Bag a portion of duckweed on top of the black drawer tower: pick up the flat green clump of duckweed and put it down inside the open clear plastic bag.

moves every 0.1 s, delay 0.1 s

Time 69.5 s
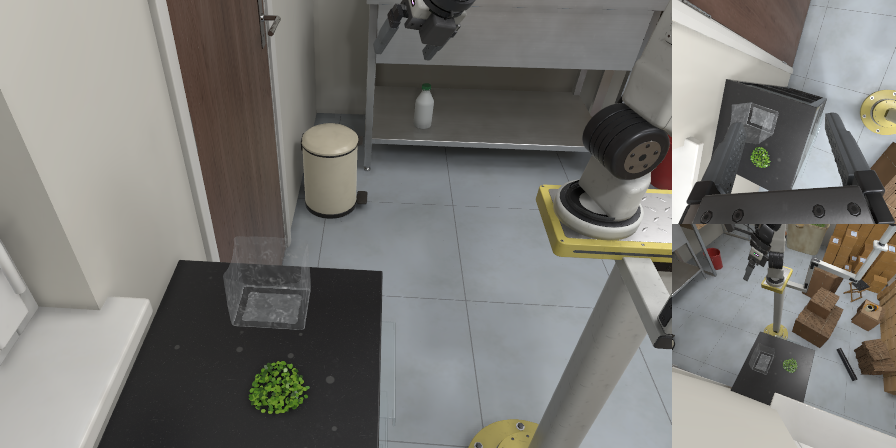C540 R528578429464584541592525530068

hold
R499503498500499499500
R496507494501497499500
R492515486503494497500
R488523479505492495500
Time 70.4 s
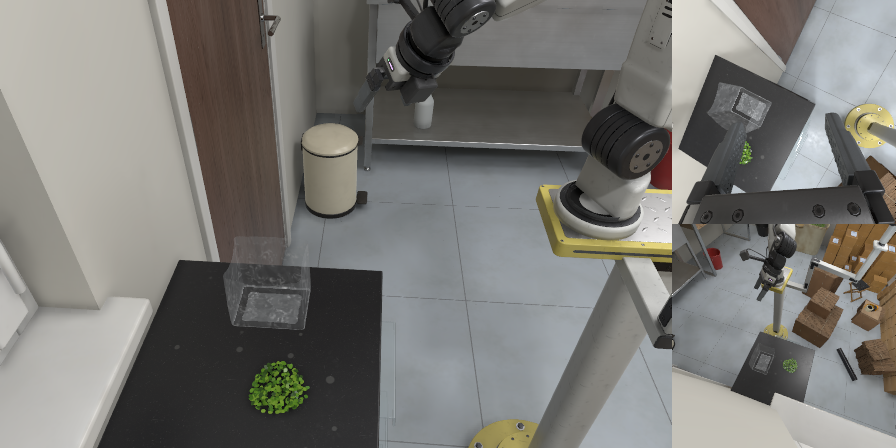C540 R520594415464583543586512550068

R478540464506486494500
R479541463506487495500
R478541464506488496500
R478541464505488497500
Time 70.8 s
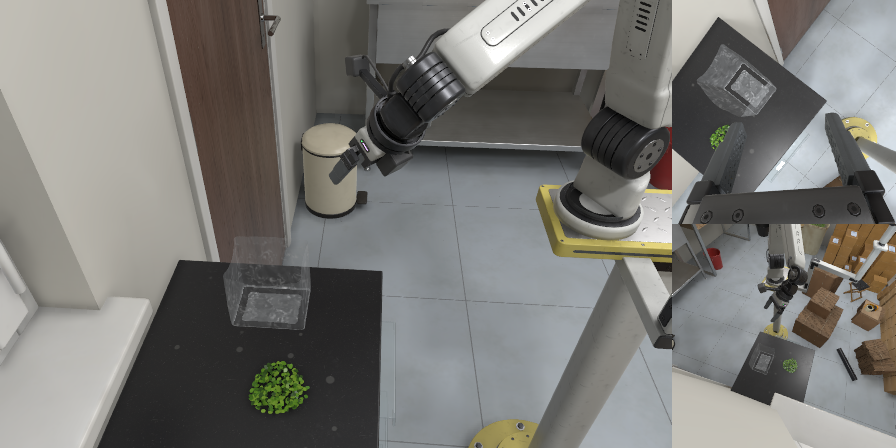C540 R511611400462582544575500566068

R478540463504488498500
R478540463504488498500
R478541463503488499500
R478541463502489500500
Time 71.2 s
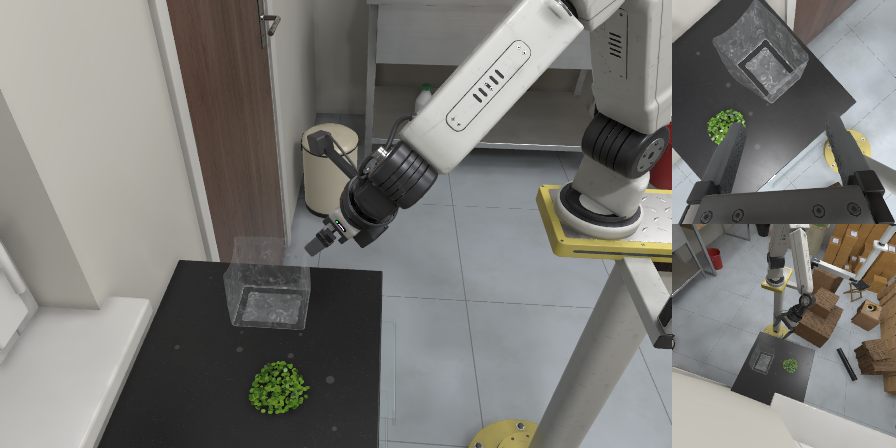C540 R501628385458580542563492577068

R478540463501489500500
R478540463501489501500
R480538465500490501500
R482534469500492501500
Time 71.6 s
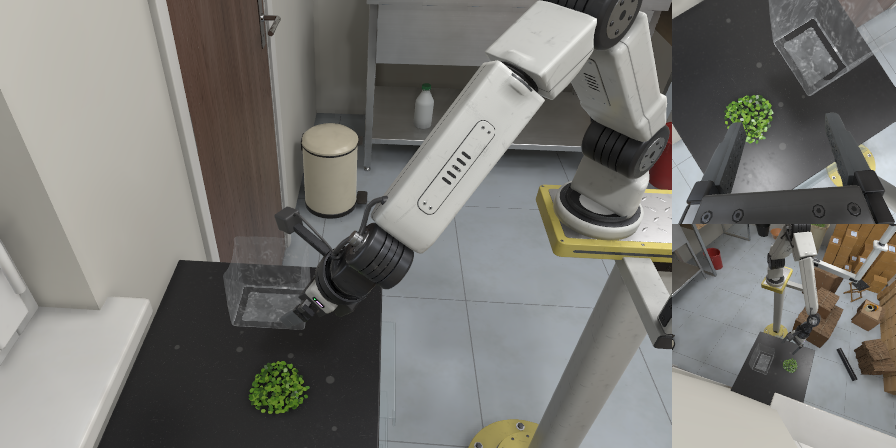C540 R492645370451579537550491586068

R486526476500494501500
R490517484500496501500
R495509492499497501500
R498503497
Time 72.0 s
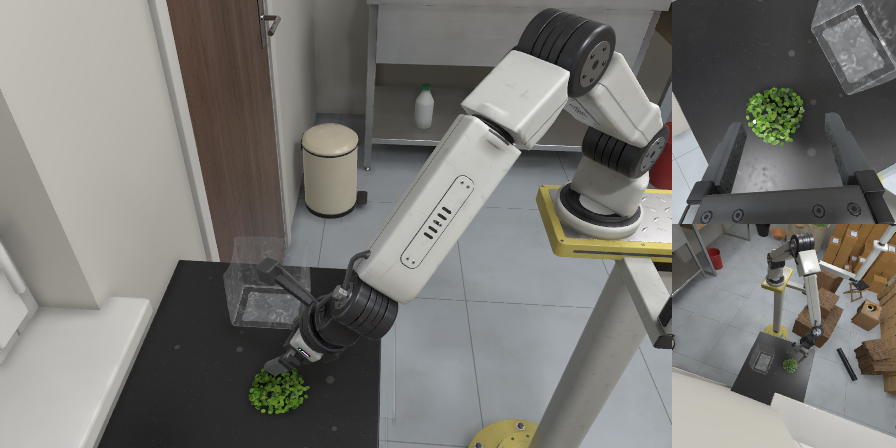C540 R487655361448579533544491590068

hold
hold
R497503501500499501500
R493508501499497501500
R487515501498494501500
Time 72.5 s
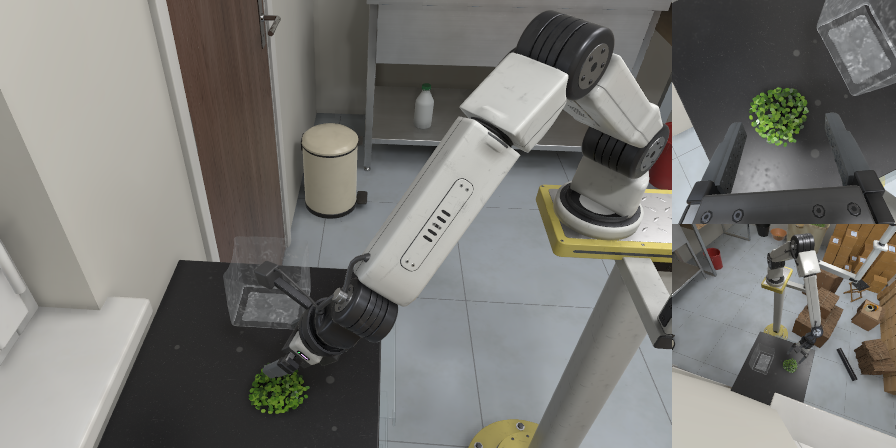C540 R486656360447578532542492590068

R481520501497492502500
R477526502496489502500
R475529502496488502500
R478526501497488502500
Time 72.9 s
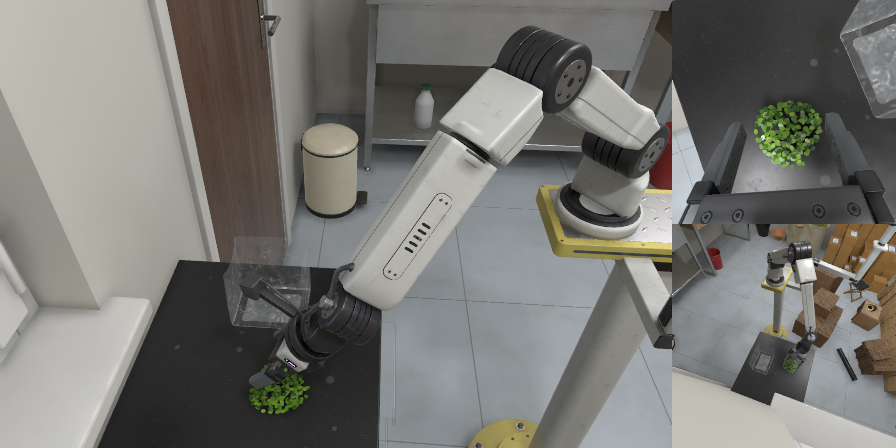C540 R479664361442578522532497595068

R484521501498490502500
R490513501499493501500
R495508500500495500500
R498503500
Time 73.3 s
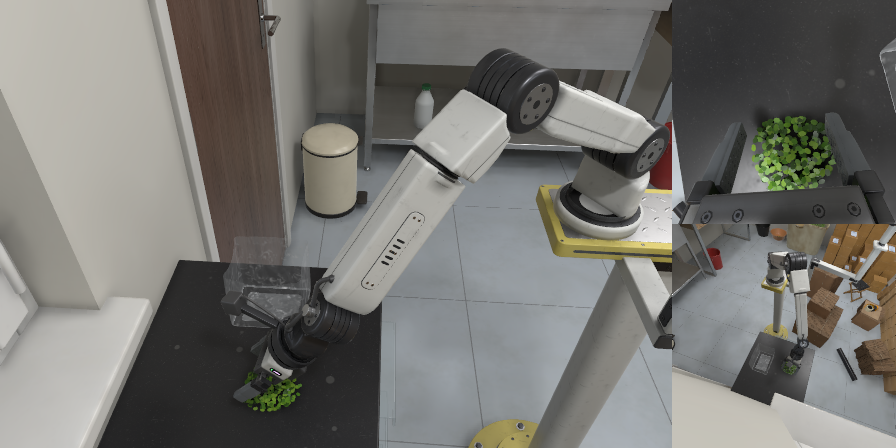C540 R472673362438577511518500598068

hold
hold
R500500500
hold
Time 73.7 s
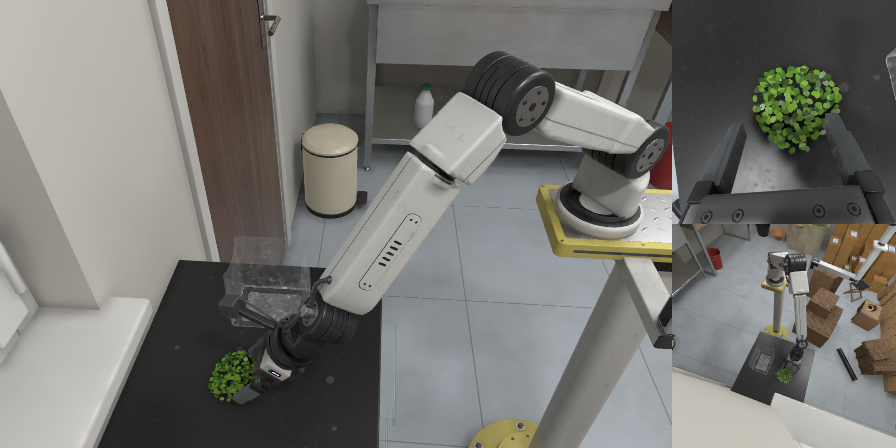C540 R471674362438578510516500599068

hold
R495499502500500501500
R488498503500500503500
R478498506500500504500
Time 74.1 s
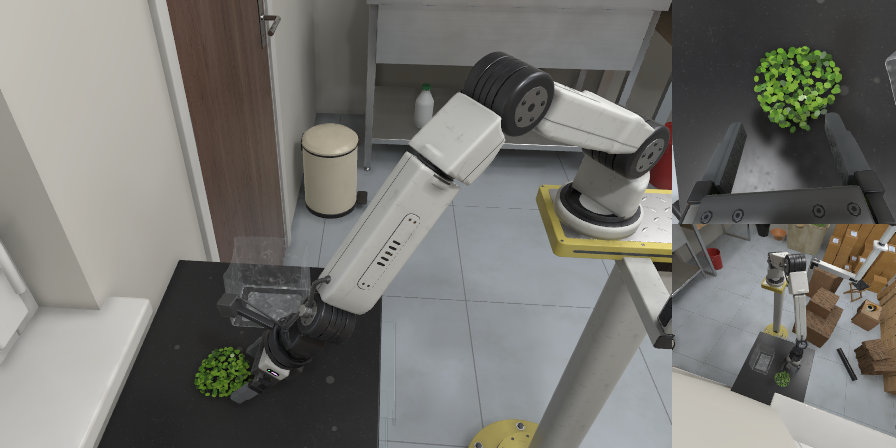C540 R470674362437577510516500599068

R470498508500499505500
R468498509501498506500
R472500508501498505500
R482502505501499504500
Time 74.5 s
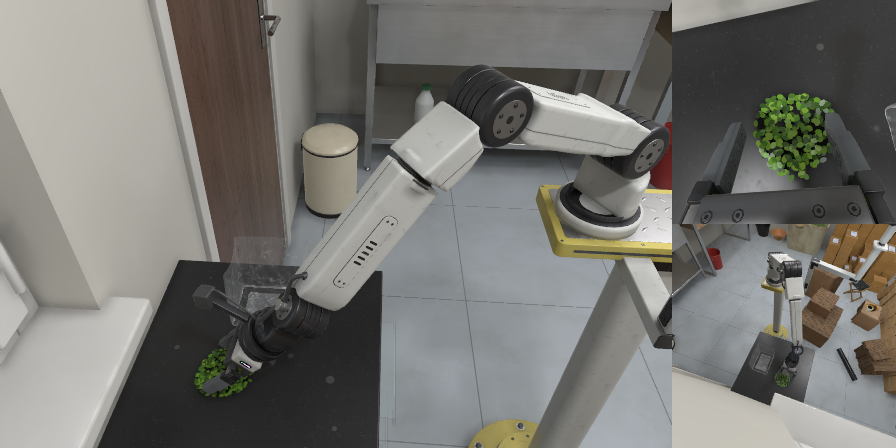C540 R458673366431572510514500599068

R490502503
hold
hold
R500500499
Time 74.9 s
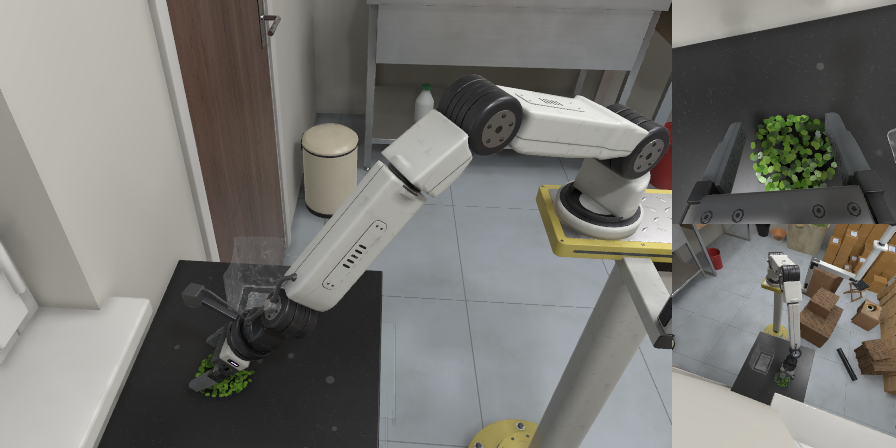C540 R454674367429570510514500599068

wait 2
R499500501500501501500
R498499502501503501500
R497498504501507502500
R496497506501510504500
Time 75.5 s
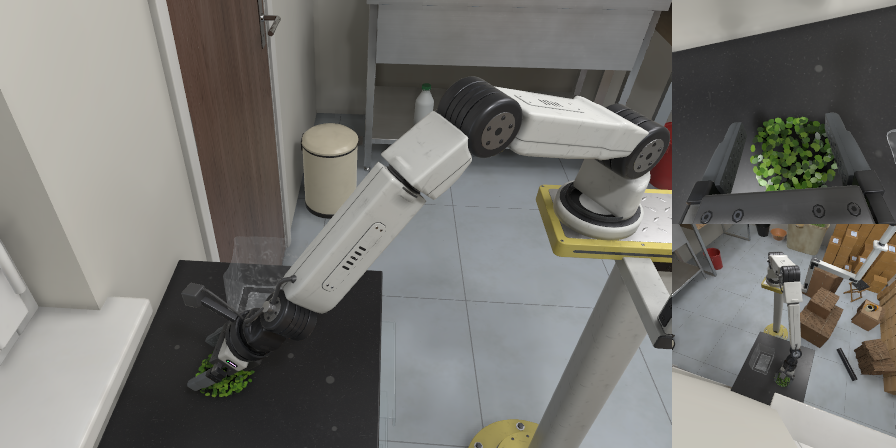C540 R454673367429569512517499599068

R495498508502513505500
R494498509502515506500
R494500508502514506500
R494501506501512506500
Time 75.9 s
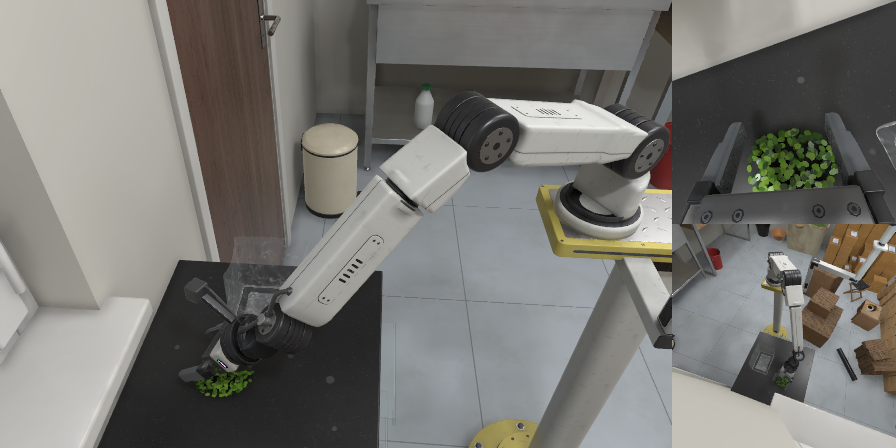C540 R452672371428563528535499594068

R496502504501509504500
R498503502501506503500
R499503501
hold
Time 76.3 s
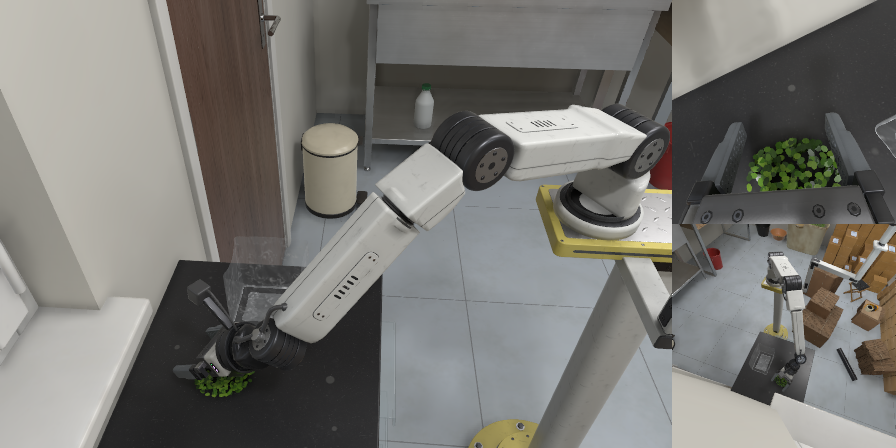C540 R450673372428559537546500589068

hold
hold
R500501500
R500503500
R500505500
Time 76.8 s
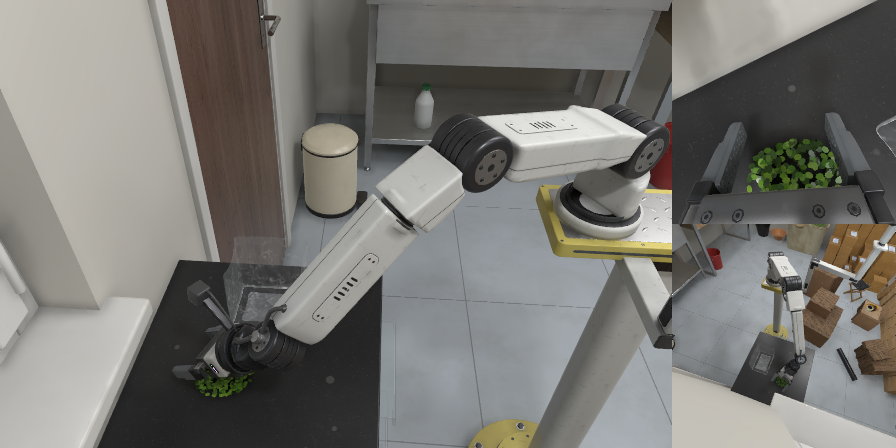C540 R450674372428559537546500589068

R500506500
R500506500
R500506500
R500506500
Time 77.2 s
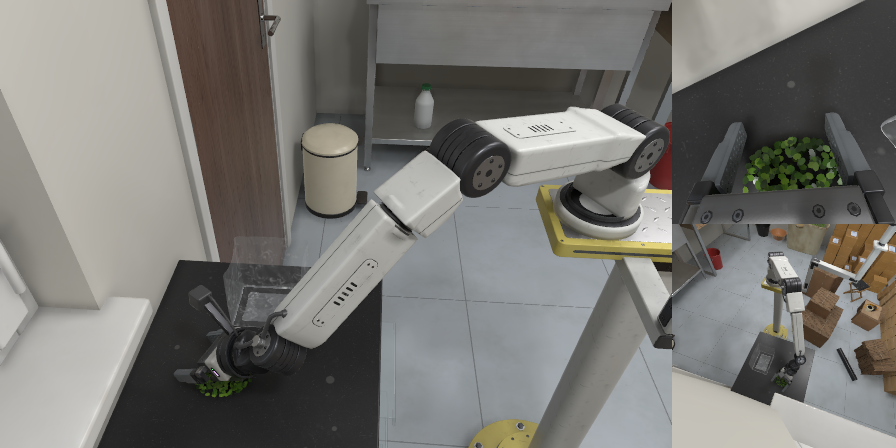C540 R450676372428559537546500589068

R500506500
R500505500
R500505500
R500504500
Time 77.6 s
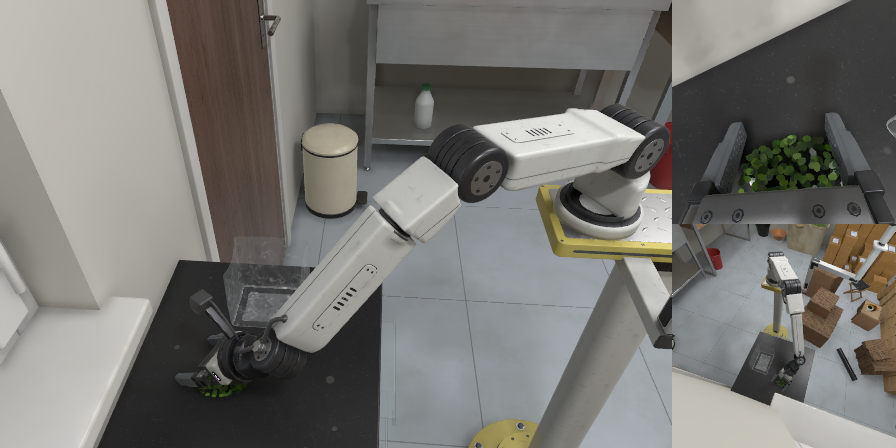C540 R450679372428559537546500589068

R500504500
R500505500
R500500500
hold
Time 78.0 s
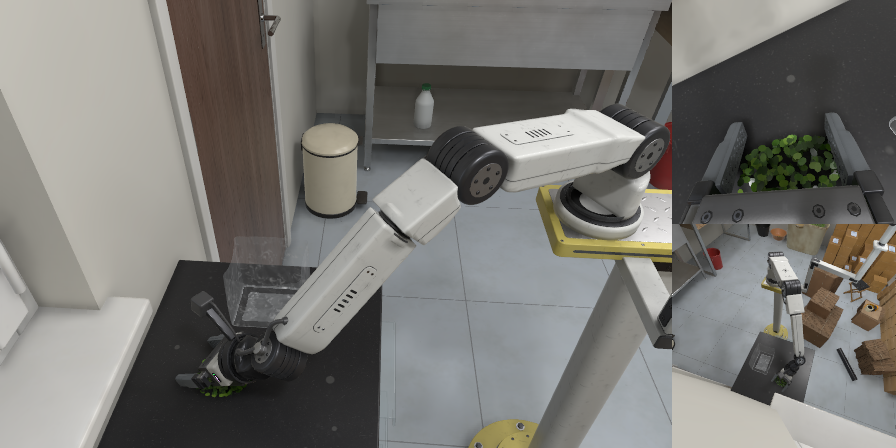C540 R450679372428558537546500589068

hold
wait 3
R505499498500499499500
R511498495499499498500
R520498490498498496500
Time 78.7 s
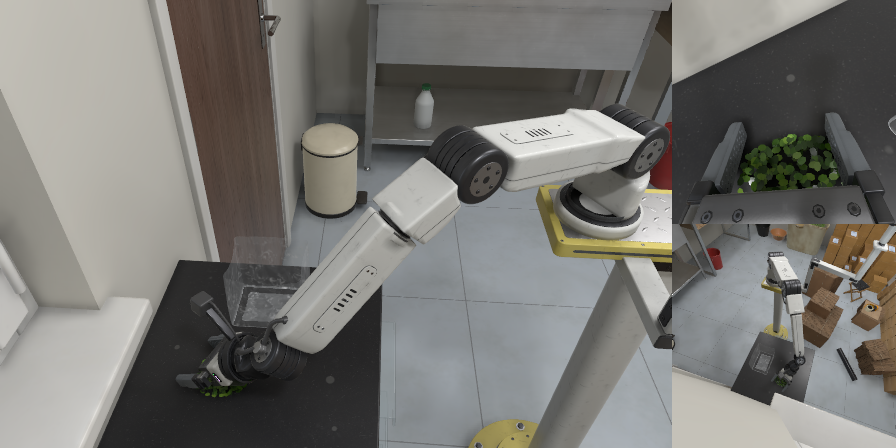C540 R451679372428559537545500589068

R529500487497496494500
R538500484496495492500
R544501484496495489500
R547501485495495488500
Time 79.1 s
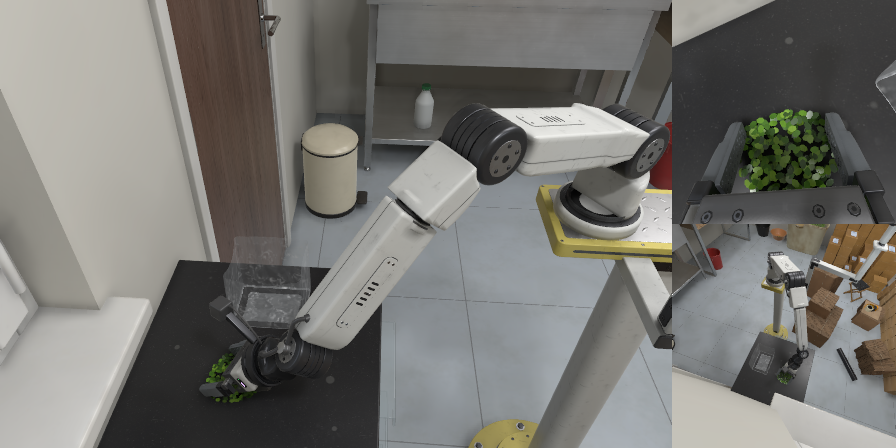C540 R462678367431566531541500591068

R548501488495495487500
R549501490495496486500
R549501491495497486500
R550501491495497486500
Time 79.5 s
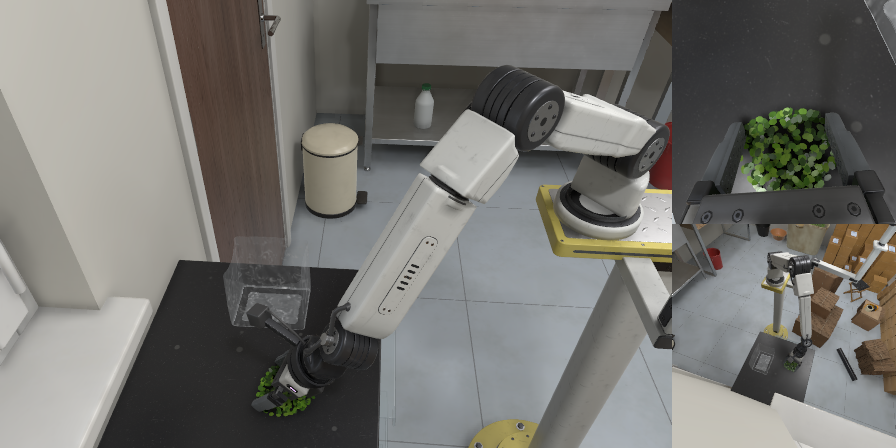C540 R482679361443579521534500594068

R549501492496498486500
R545501493496499488500
R538502493497499490500
R527501495498500492500
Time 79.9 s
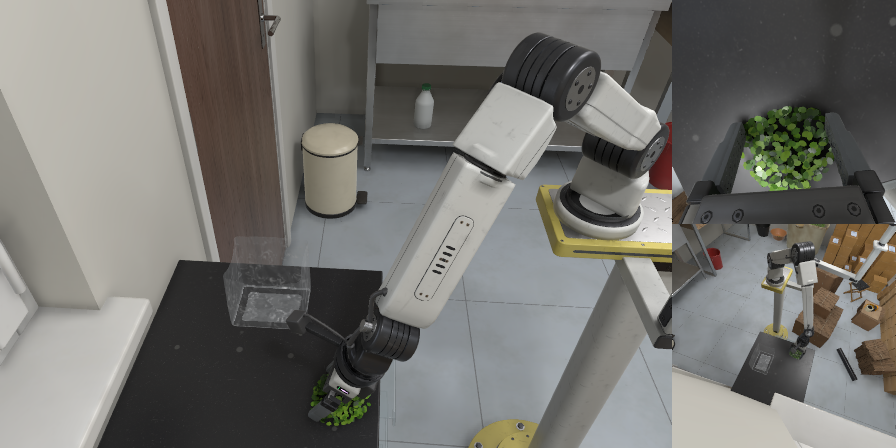C540 R502679357458590514532500595068

R517501497498500494500
R508500499
R503500499
hold
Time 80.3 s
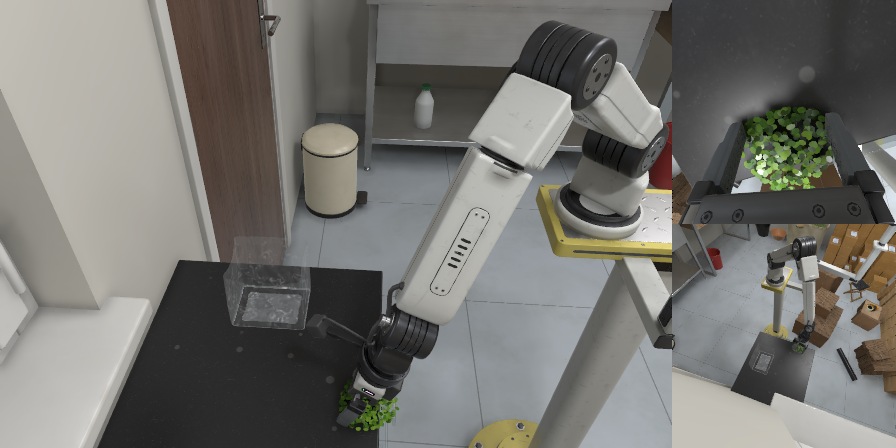C540 R510679356466593511531500595068

hold
hold
R499498500
R499496501
R498493501499500500500
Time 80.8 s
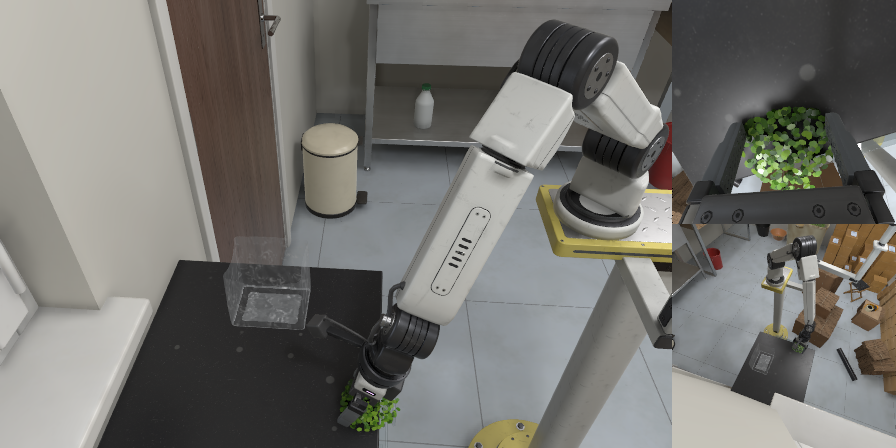C540 R510679356466593511531500595068

R498490501498501500500
R499489501494502500500
R502491501490504499496
R505494500486505499500
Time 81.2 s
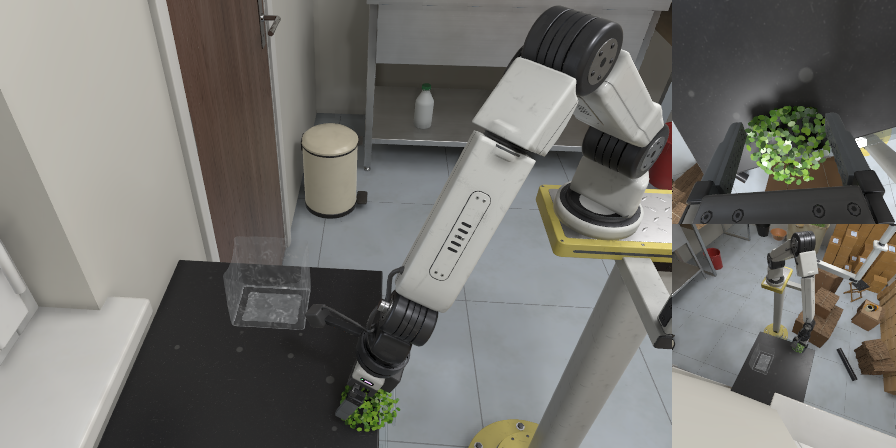C540 R510675356466594506533506594068

R507496500483506499494
R508497500482507500500
R508497500482508500494
R509498500482508501500
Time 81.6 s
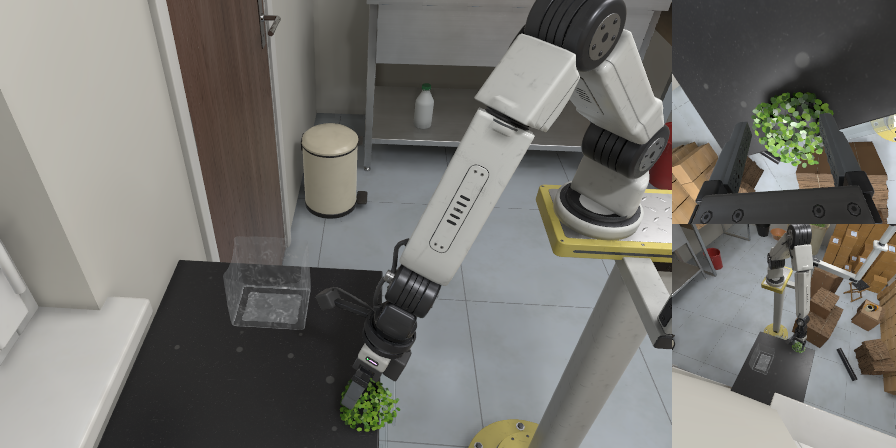C540 R513673356466593487542528587053

R509498499482508502494
R510498499482509502500
R510498500482510503493
R510497500482510503500
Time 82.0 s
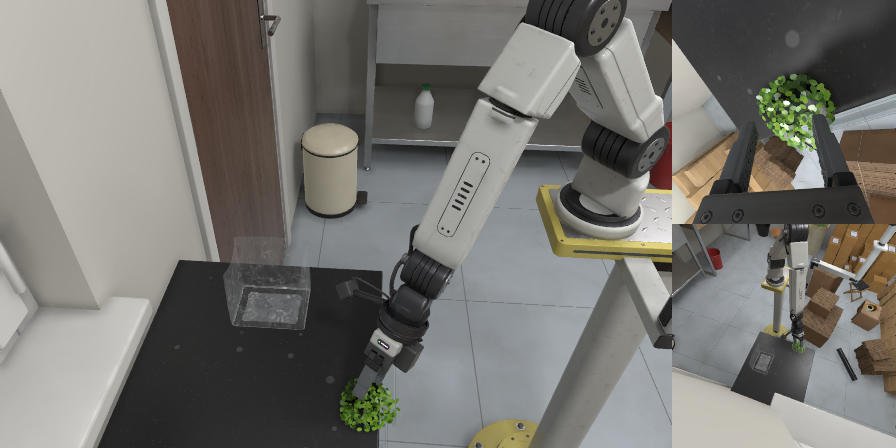C540 R516672356461586467551550570040

R510497500483509504493
R511498499484510505500
R512501499484511506492
R514503499485512506500
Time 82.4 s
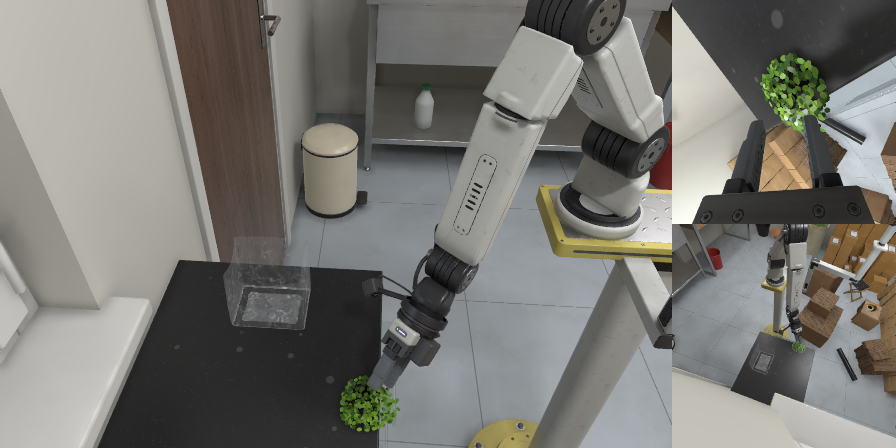C540 R521671356450573455555568548026

R515505499487513507500
R516508499489513509500
R517510499491512511497
R518510499493511514500
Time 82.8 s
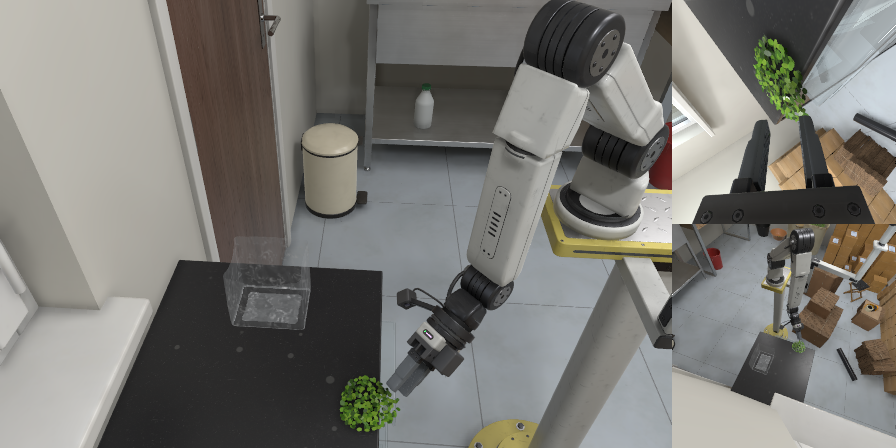C540 R527674355433558453553581525022

R517509499495510516500
R512508500496509517500
R506506500497508518500
R499505500497509518500
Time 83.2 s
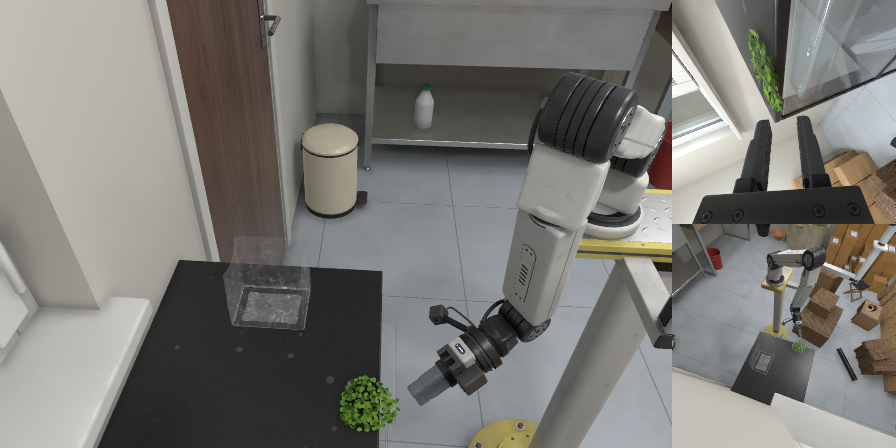C540 R533678355416538461536592513022

R493503500496510517497
R488502499496509515500
R486501499496509514500
R485501499497507511500
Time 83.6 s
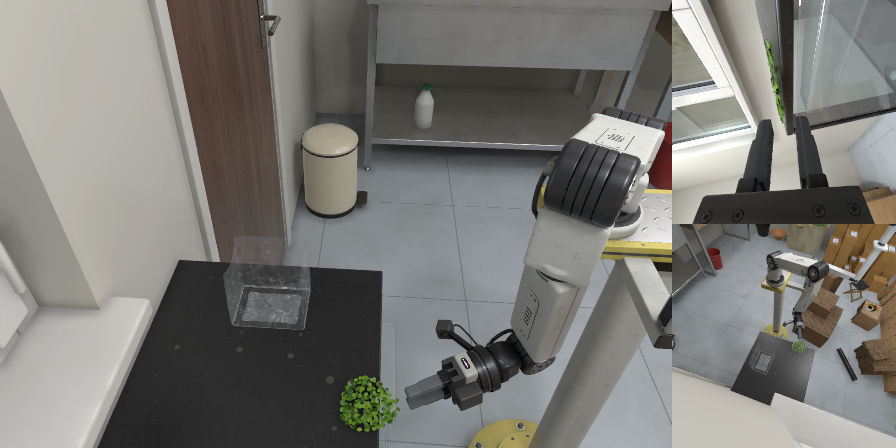C540 R530679355405515471514599505019

R485501498498505508500
R486501498
R487501497499501502500
R490500497
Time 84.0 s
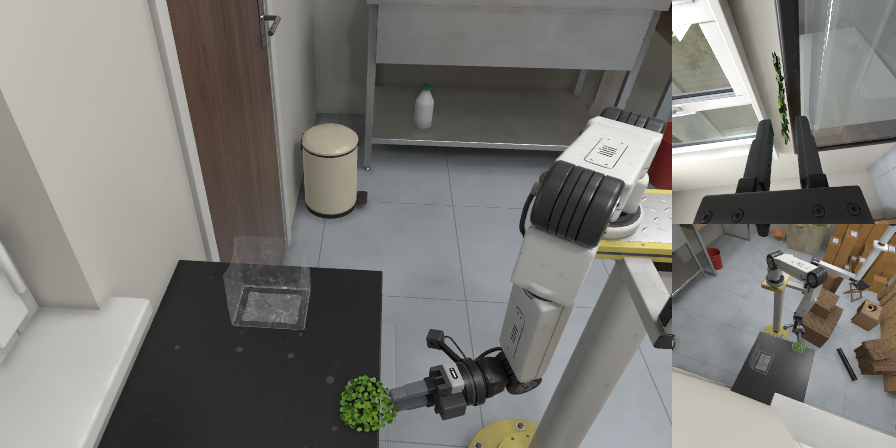C540 R524679354403505477505600501019

R494500499
hold
hold
R500500499
hold
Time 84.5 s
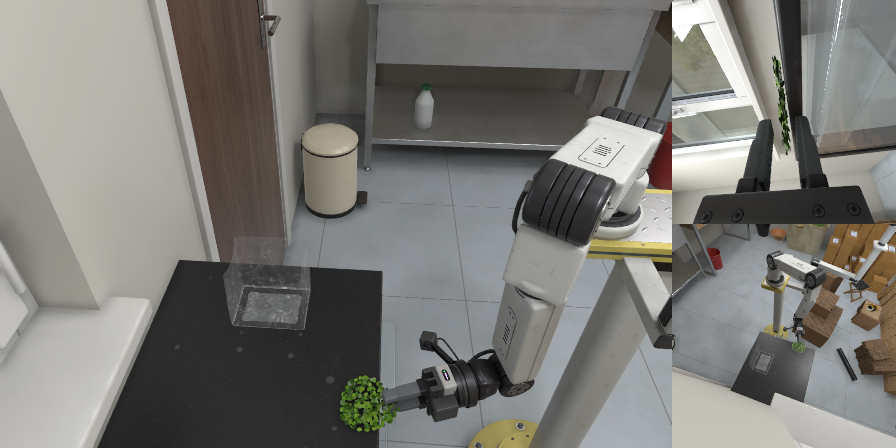C540 R522679354403504477504600501019

hold
R500500500500500500497
hold
R500500500500500500497
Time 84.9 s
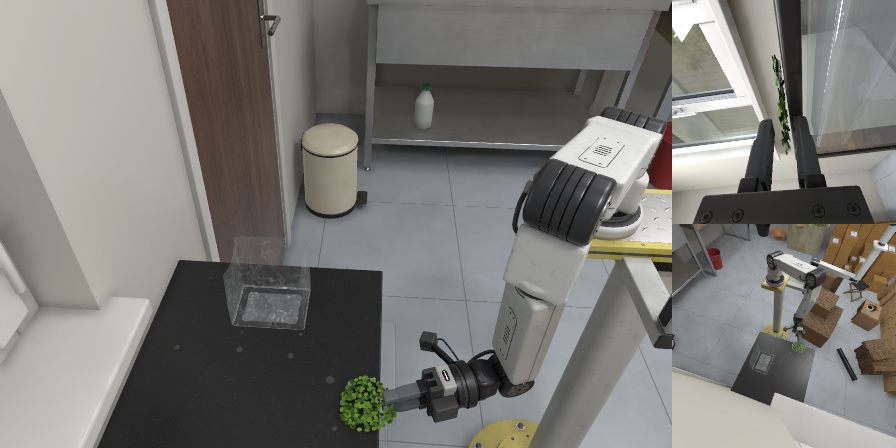C540 R522679354403504477504600501016

R500501500500500500497
R500501500500500500497
R500500500500500500497
R500500500500500500497
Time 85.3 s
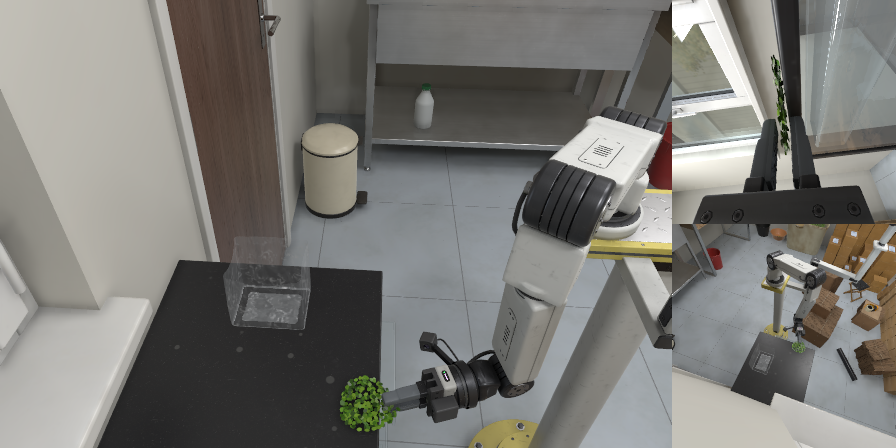C540 R522679354403504477504600501010

hold
hold
hold
R500498501500500499497
R500495501
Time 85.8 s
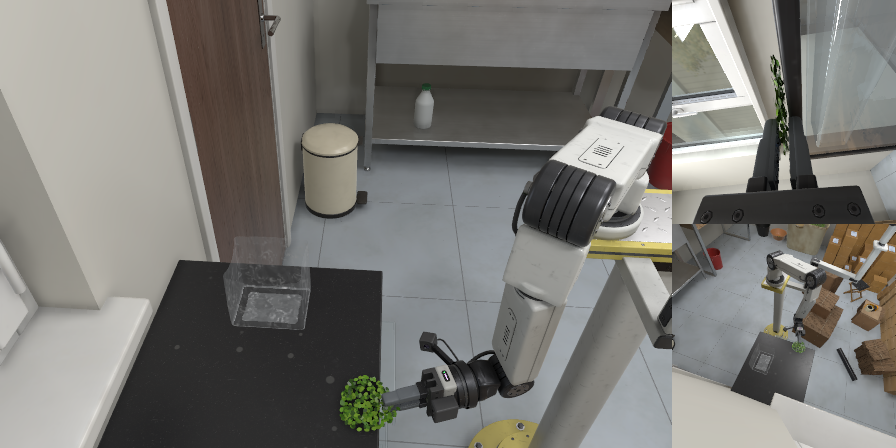C540 R522679354403504477504600501008

R500490501500500499500
R500484501500500497500
R499478504500500494500
R496474508500500490500
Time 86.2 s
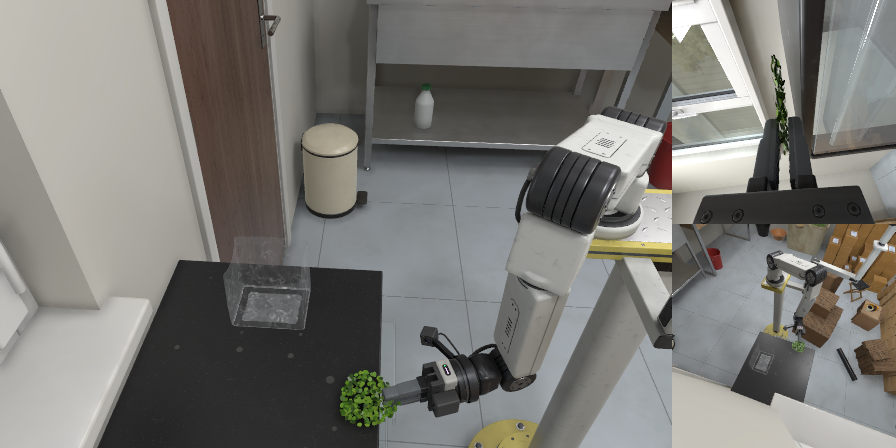C540 R522675354403506477506600501008

R492471512499501487500
R490469516498501484500
R489468519497501482500
R488467521497501482500
